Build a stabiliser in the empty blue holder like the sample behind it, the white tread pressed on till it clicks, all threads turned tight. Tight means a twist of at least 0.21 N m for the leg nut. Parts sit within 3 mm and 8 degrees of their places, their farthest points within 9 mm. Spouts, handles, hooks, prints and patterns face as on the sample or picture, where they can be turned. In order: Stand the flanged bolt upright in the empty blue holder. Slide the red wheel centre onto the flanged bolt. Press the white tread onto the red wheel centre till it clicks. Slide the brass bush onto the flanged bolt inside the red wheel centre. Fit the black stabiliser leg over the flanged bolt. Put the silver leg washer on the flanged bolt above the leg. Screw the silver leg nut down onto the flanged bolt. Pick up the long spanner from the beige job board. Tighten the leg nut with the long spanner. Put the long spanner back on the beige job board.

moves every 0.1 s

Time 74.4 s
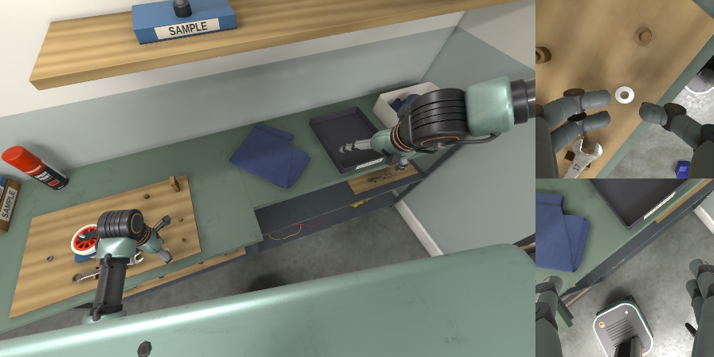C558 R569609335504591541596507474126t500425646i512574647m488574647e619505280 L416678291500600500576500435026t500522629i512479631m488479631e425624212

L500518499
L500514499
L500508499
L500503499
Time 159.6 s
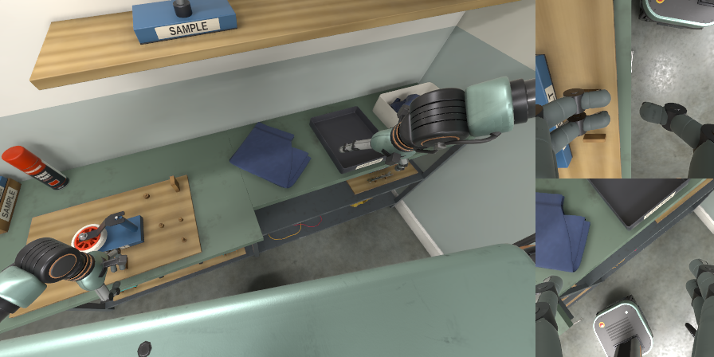C558 R569609335504591541596507474126t500425646i512574647m488574647e619505280 L395666269500600500528500404027t500523630i512479631m488479631e376582196

hold
L500500498
hold
L500500499
hold
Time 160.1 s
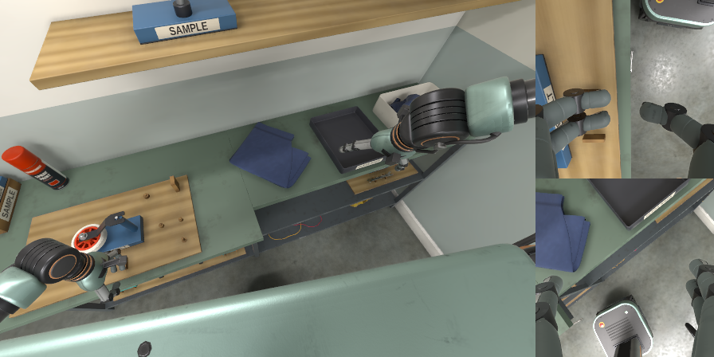C558 R569609335504591541596507474126t500425646i512574647m488574647e619505280 L395667269500600500528500404027t500523630i512479631m488479631e376582196

hold
B499501500
B493505500
B483513500
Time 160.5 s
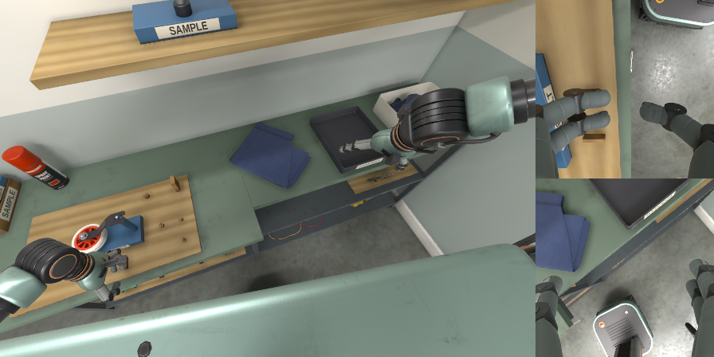C558 R569609335504591541596507474126t500425646i512574647m488574647e619505279 L395667268500600500528500404027t500523630i512479631m488479631e376582195

B472523500
B463530499
B456536499
B452539500
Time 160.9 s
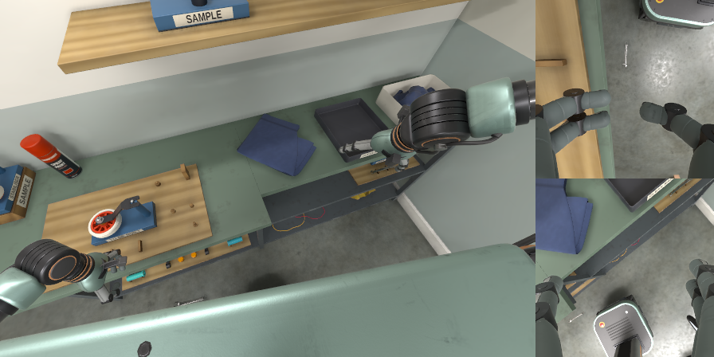C558 R569609334504591541596507474126t500425646i512574647m488574647e619505278 L395667268500600500528500404027t500523630i512479631m488479631e375581195

B452539500
B456536499
B460533499
B468526500
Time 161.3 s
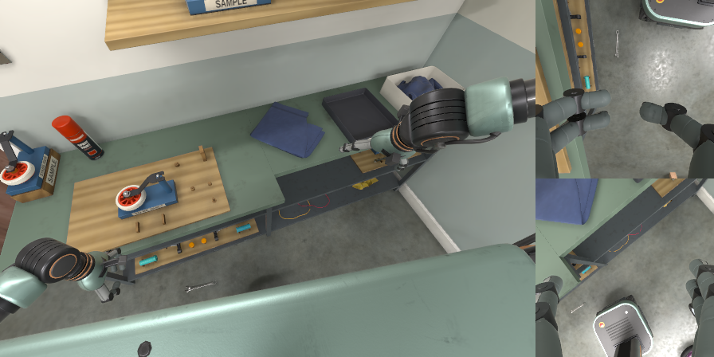C558 R569608336504591541596507474126t500425646i512574647m488574647e620505281 L395667270500600501528501404027t500523630i512479631m488479631e377583197

B477518500
B489509500
hold
hold
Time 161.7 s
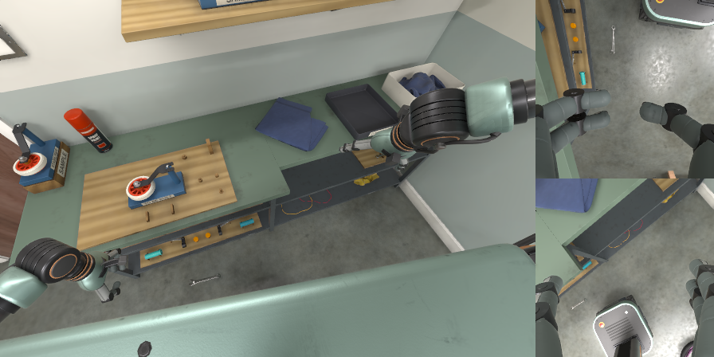C557 R569608336505591542596507474126t500425646i512574647m488574647e620505282 L395667270500600501528501404027t500523630i512479631m488479631e378583198

hold
hold
hold
hold
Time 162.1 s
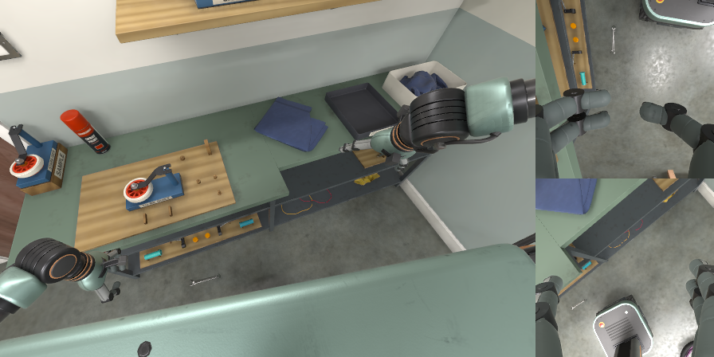C558 R569609335504591541596507474126t500425646i512574647m488574647e619505279 L395667269500600500528500404027t500523630i512479631m488479631e376582195

R500499498 L500500498
R501503501e498502501 L501502500e501505500
R502507501e499506500 L501506501e500507501
R501510500e500511500 L500509500e499510501
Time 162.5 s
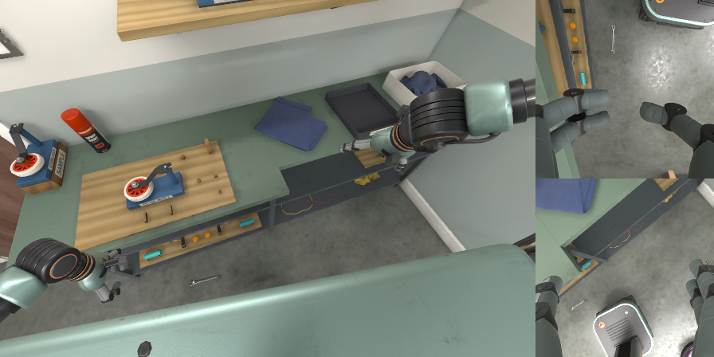C558 R569609336504591541596507474126t500425646i512574647m488574647e619505280 L395667269500600500528500404027t500523630i512479631m488479631e377583196

R500512499e500514500 L500512499e499513500
R500515498e500516500 L500515498e499516500
R500518498e500519500 L500518499e500520500
R500521498e499520501 L500521499e502524499
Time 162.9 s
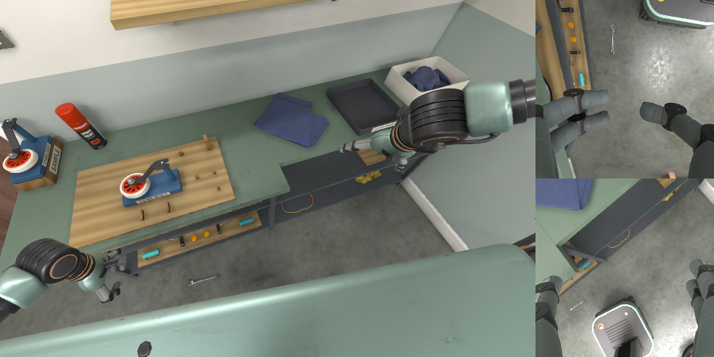C558 R569609335504591541596507474126t500425646i512574647m488574647e619505280 L395667269500600500528500404027t500523630i512479631m488479631e377583196

R501524499e497520504 L500524500e506529498
R501524499e497520504 L500525500e507530497
R500522499e498519503 L501522499e504525498
R500520499e499520501 L501520499e500521500
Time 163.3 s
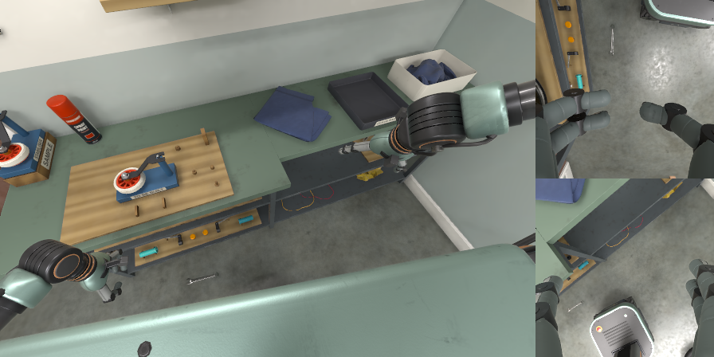C558 R569611335504591541596507474126t500425646i512574647m488574647e618505281 L395669269500600500528500404027t500523630i512479631m488479631e379586194

R500519499e500521499 L501519499e498519501
R500520499e500522500 L500520499e499521501
R500521499e499521501 L500521499e501523500
R501519499e500520500 L500519500e500520500
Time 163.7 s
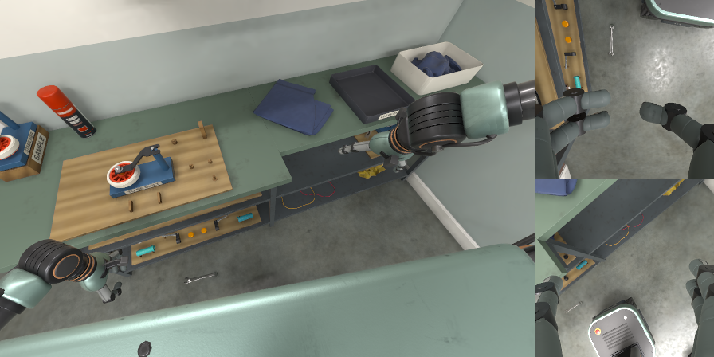C558 R569610335504591541596507474126t500425646i512574647m488574647e618505281 L395668269500600500528500404027t500523630i512479631m488479631e379586195

R501520499e500520500 L500520500e501521500
R500520499e500521500 L500519499e500520500
R500519499e500520500 L501519499e499519500
R500520499e499520500 L501520499e500522500
